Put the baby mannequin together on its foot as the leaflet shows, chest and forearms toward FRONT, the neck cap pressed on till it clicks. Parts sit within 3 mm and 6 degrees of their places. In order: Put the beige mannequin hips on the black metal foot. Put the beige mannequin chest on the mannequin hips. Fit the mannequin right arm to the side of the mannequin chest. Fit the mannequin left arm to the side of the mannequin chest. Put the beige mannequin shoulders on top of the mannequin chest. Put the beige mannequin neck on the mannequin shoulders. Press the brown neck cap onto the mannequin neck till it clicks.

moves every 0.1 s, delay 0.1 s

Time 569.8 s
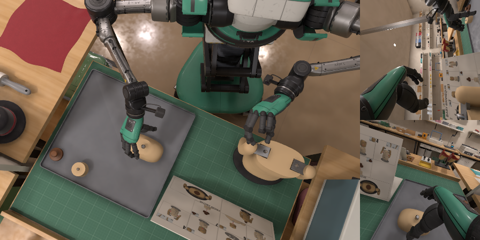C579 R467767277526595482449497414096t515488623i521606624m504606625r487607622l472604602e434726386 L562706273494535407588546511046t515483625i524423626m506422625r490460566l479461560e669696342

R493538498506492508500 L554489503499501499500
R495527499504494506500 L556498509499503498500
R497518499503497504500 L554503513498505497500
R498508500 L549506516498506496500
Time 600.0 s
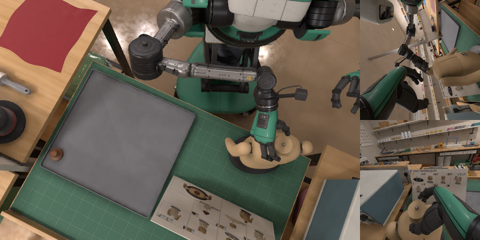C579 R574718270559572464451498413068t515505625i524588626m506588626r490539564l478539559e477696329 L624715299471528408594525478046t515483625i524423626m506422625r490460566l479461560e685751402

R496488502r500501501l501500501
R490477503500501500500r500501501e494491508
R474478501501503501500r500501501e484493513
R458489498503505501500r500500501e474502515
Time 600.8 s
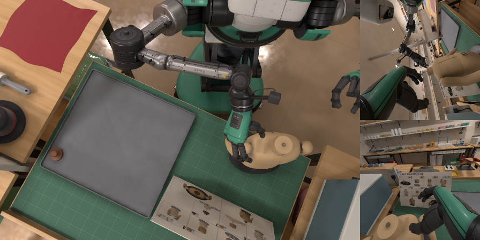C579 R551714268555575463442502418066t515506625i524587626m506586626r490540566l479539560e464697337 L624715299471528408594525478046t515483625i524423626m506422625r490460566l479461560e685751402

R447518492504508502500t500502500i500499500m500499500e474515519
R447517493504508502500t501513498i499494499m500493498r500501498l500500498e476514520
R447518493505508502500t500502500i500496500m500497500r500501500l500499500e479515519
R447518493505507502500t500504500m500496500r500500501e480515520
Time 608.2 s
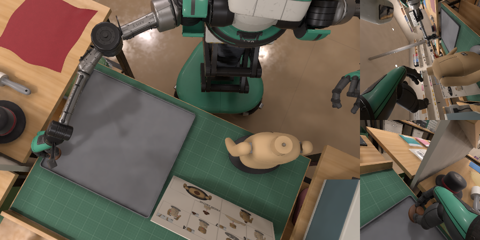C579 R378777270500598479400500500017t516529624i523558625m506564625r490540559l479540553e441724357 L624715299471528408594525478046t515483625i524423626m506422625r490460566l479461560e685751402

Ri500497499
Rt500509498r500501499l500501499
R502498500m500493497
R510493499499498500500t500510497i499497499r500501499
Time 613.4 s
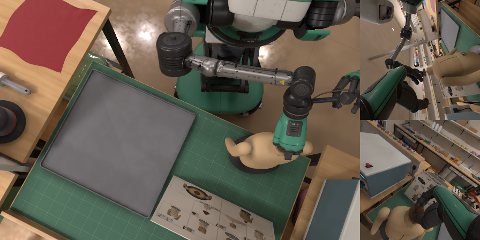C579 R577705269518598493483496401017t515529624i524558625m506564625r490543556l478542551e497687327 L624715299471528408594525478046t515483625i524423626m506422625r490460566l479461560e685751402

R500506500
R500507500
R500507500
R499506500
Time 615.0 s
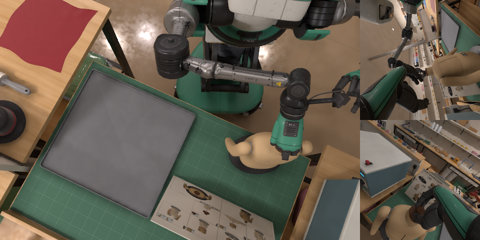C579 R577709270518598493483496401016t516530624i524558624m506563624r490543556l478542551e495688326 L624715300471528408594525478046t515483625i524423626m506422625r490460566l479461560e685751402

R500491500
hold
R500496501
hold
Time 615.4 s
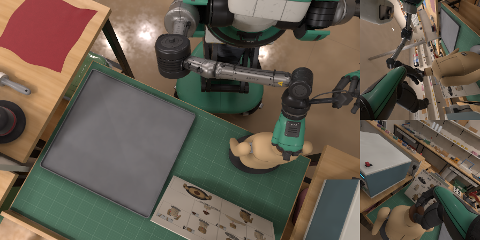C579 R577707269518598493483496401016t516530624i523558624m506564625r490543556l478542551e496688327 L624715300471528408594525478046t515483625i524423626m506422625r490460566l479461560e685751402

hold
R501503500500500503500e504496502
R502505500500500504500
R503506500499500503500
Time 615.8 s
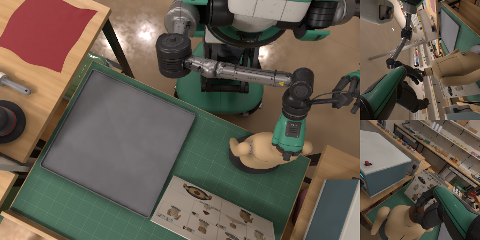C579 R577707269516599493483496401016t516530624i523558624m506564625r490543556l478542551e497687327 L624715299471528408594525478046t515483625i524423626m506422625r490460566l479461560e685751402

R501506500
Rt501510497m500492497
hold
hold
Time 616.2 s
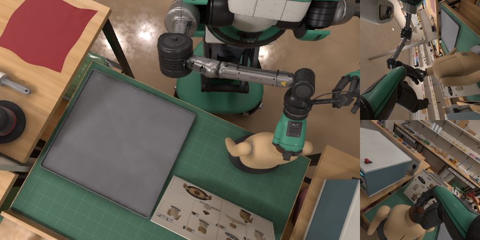C579 R577709269514599492483494402016t516530624i523558624m506564625r490543556l478542551e498687327 L624715300471528408594525478046t515483625i524423626m506422625r490460566l479461560e685751402

hold
Rt500505499i500499500m500496499
R500500500t500500501i500501500m500501500
Rt500499500
R500500500t500499500i500502500m500502500
Rt500498499i500503500m500502500
Rt500497500i500503500m500503500
Rt500491500i500512501m500508500r500498503l501498502
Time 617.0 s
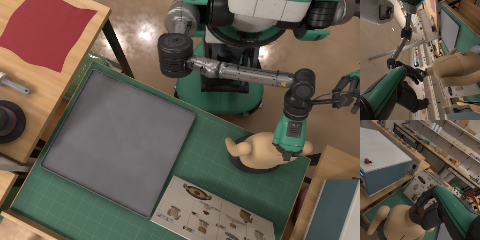C579 R577709269514599492483495402021t516527624i524561624m506566625r490543556l478542551e498687327 L624715299471528408594525478046t515483625i524423626m506422625r490460566l479461560e685751402

Rt499493500i500512501m500508500r500497504l500499502
Rr500498507l501498506
Rt499497500i500505500l500500504
Rt500499500i500502500r500500504l500499502
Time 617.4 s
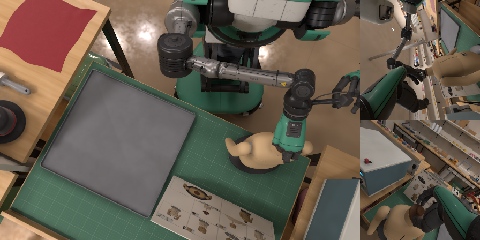C579 R577709269514599492483495402038t515520624i524572625m506574625r490540560l478540554e498687327 L624715299471528408594525478046t515483625i524423626m506422625r490460566l479461560e685751402

Rr500500502l500500502
Rr500500502
Rr500500502
Rl501500501
hold
R500497500l500500501
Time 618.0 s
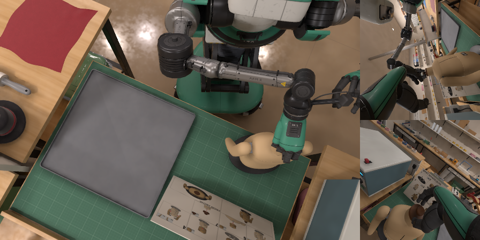C579 R577709269514599492483495402040t515519624i524574625m506574625r490540566l479540558e498687327 L624715299471528408594525478046t515483625i524423626m506422625r490460566l479461560e685751402

R499487500
R495476500l500499501
R480472497
R463474494
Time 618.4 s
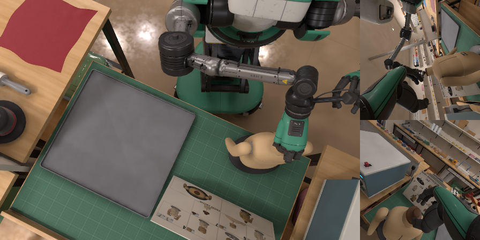C579 R574701269514599492483495402040t515519624i524574625m506574625r490540566l478539560e497685328 L625715299471528408594525478046t515483625i524423626m506422625r490460566l479461560e685751402

R450479491e469497509
R446484490
R445486490
R447487491
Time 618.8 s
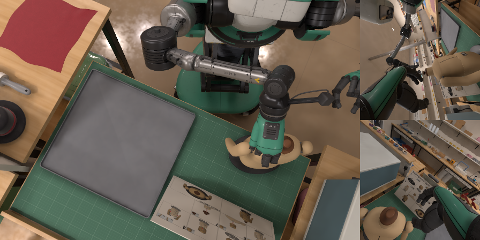C579 R556695266514599492483495402040t515519624i524574625m506574625r490540566l478539560e487685331 L624715299471528408594525478046t515483625i524423626m506422625r490460566l479461560e685751402

R454489492
R462491493e482500509
R472493495e488499507
R482494497
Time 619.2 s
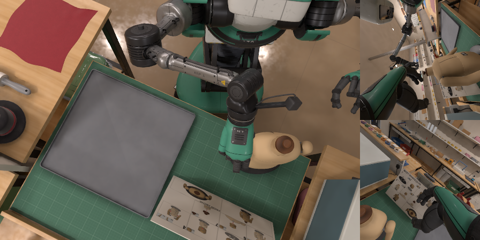C579 R538690262514599492483495402040t515519624i524574625m506574625r490540566l478539560e476687334 L624715299471528408594525478046t515483625i524423626m506422625r490460566l479461560e685751402

R491498499
R497499499
hold
hold
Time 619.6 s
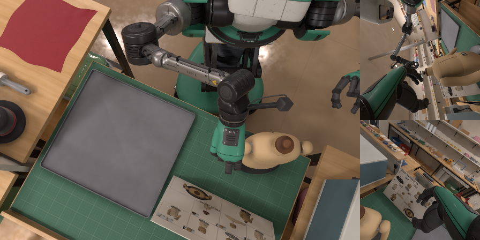C579 R534689262514599492483495402040t515519624i524574625m506574625r490540566l478539560e474687335 L624715299471528408594525478046t515483625i524423626m506422625r490460566l479461560e685751402

hold
hold
hold
hold
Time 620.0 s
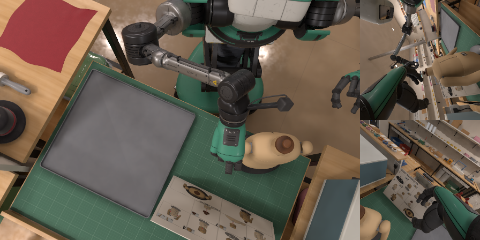C579 R534689262514599492483495402040t515519624i524574625m506574625r490540566l478539560e474687335 L624715299471528408594525478046t515483625i524423626m506422625r490460566l479461560e685751402

hold
hold
hold
hold
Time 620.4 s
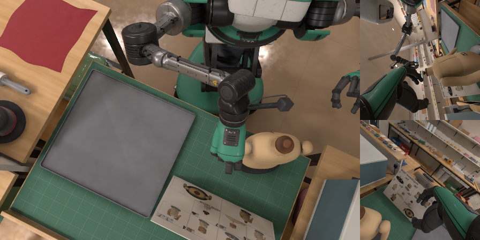C579 R534689262514599492483495402040t515519624i524574625m506574625r490540566l478539560e474687335 L624715299471528408594525478046t515483625i524423626m506422625r490460566l479461560e685751402

done
